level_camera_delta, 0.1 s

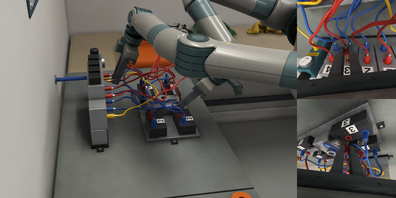R 122 641 1131, -55 77 33, -50 2 -87, 13. L -122 590 1225, -37 92 14, 15 21 -97, 13. Base. Camera 1583, 0 48 88, 100 0 0

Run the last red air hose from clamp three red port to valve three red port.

R499502500500500500487 L499501500500500500487
